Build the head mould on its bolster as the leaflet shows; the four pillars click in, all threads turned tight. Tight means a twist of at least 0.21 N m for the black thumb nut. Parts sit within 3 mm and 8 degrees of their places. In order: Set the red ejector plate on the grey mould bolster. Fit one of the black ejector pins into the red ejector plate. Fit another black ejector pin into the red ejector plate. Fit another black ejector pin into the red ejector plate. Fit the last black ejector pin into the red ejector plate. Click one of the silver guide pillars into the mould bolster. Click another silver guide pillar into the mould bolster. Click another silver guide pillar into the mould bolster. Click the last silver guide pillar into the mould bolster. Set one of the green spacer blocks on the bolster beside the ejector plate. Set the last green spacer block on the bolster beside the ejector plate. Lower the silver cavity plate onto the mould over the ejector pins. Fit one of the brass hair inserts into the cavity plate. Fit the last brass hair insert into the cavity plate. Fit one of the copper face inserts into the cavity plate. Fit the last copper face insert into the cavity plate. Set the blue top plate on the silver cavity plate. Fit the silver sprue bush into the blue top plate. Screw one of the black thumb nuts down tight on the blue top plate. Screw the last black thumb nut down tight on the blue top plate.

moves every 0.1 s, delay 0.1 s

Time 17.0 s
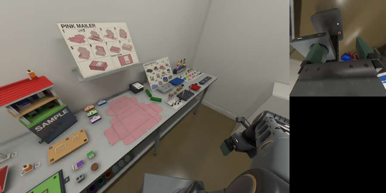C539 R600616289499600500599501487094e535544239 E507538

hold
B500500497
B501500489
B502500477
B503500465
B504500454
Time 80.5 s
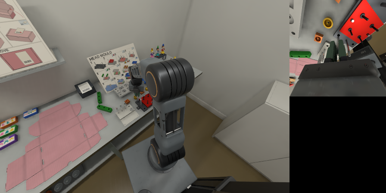C550 R488633362499600499600501490009e516541293 E473549

hold
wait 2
R500501500
R500503500
R501504500
R501504500
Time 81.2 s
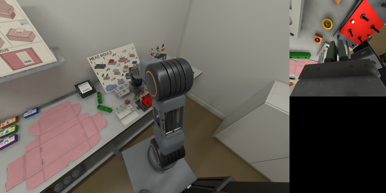C550 R488635362500600499600500490009e516542294 E473549

R500505500
R500505500
R500505500
R500505500
R500506500
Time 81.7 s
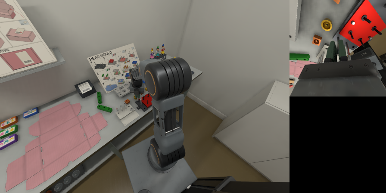C550 R489637362499600499600500490009e515542295 E473549

R500506500
R500506500
hold
hold
R500502500
R500499500
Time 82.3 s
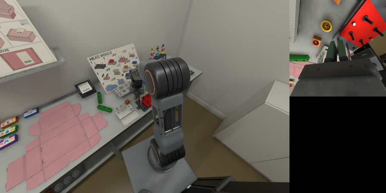C550 R488639362500600499600500490009e515542296 E473549

R500498500
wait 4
R500500500
hold
hold
hold
R500500500500500500510
R500500500500500500508
hold
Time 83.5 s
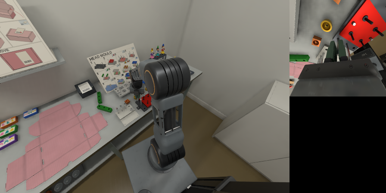C550 R488639362500600499600500490009e515542296 E473549

hold
hold
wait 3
R500493500
R500485500
R500477499
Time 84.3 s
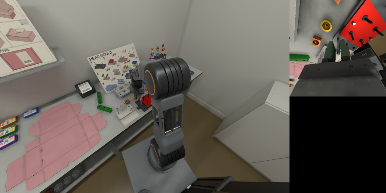C550 R488638362500600499600500490017e515542295 E473549

R497474498500501500500
R487478491500504500500
R476484484500506500500
R466490477500508500500
R462496473500510500500
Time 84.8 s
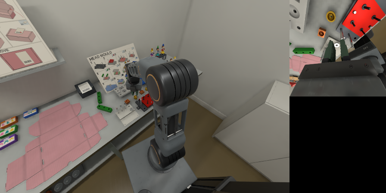C550 R483626358500600499599500485017e516540289 E473549

R465504475500509500500
R473510480500507500500
R484512488499505500500
R493511495
R498507499
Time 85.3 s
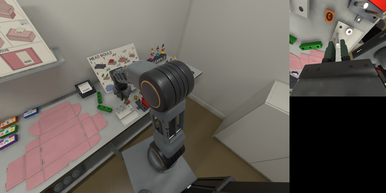C550 R467628347501600500596499471017e513540286 E473549

hold
hold
hold
hold
R501505501
R501510501501500500500
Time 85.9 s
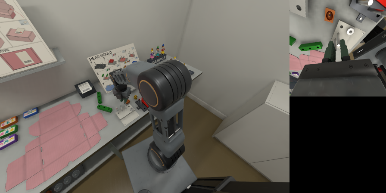C550 R467630346500600499596500471017e512540287 E473549

R500516500
R500519499
R500515500
R500509500
R500504500
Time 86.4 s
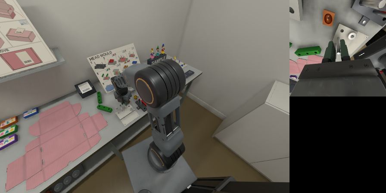C550 R467638346500600500596500471017e510541290 E473549

hold
hold
R500500500500500500483
hold
hold
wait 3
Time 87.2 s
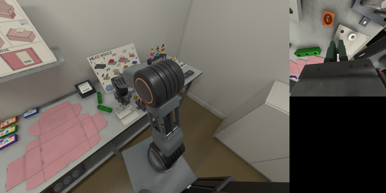C550 R467639346500600500596500471009e510541290 E473549

hold
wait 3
R500494500
R501486500
R504474500
R508465500500501500500
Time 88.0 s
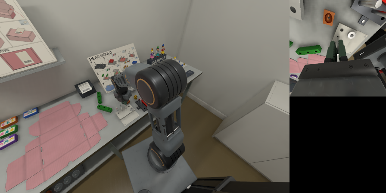C550 R467635346500600500596500471009e511541289 E473549

R519466500500503500500
R532473500500505500500
R543485500500507500500
R549496500500508500500
R550507500500508499500
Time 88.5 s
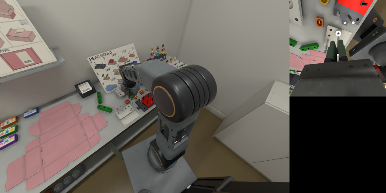C550 R483621346499600500593501463009e520538279 E473549

R548515500500507499500
R536523500500506499500
R522527500500504500500
R510523500
R504515499
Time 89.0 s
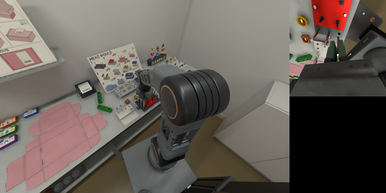C550 R502631346500600500588500453009e523538276 E473549

hold
R500502500
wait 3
R500501500
R500502500500500499500
R500504500
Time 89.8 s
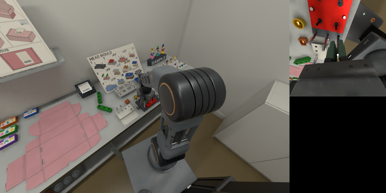C550 R502634346500600500588500453009e523538278 E473549

R500504500
R500505500
R500505500
R500505500
R500505500
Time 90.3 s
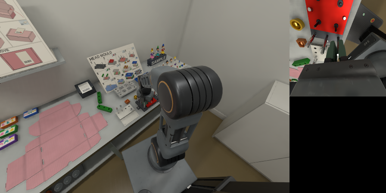C550 R502637346501600500588500453009e522538279 E473549

R500505500
R500505500
R500506500
hold
hold
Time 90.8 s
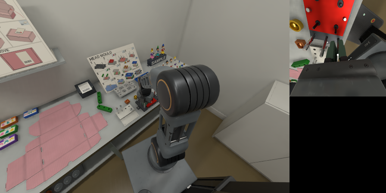C550 R502639346500600500588500453009e522538281 E473549

R500500500
hold
hold
hold
hold
hold
R500499500
R500498500
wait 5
R500500500
hold
hold
hold
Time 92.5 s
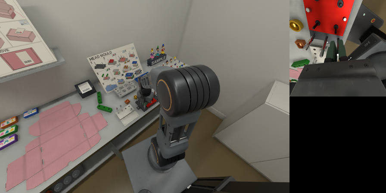C550 R502639346500600500588500453009e522538280 E473549

R500500500500500500510
R500500500500500500508
hold
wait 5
R500494500
R500486500
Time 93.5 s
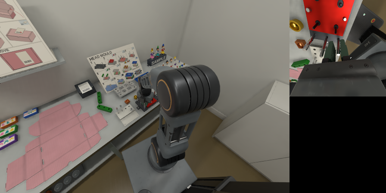C550 R502639346500600500588500453017e522538280 E473549

R499475500
R495467499
R486466498
R475469497
R464478496
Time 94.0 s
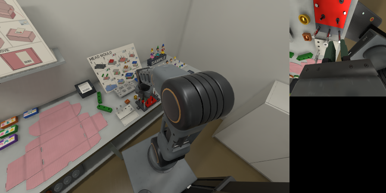C550 R499625346500600500588500453017e524537273 E473549

R456487495
R452495495
R451501495
R453509495499501501500
R457516495
